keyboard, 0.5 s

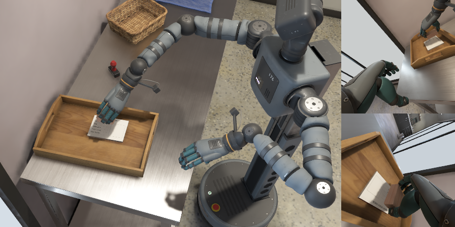R -171 1162 852, -49 87 4, -24 -9 -97, 60, tips 15 6 125, 21 81 125, 4 82 125, -12 74 121, -28 77 109. L 141 1093 624, -30 95 -6, 94 31 14, 80, tips 15 0 124, 21 -94 126, 4 -94 125, -13 -94 122, -28 -95 107. Camera 1252, 4 80 60, 100 -5 0

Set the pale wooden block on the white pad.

R> d1 f46 s18 i1 q3 j1 x15
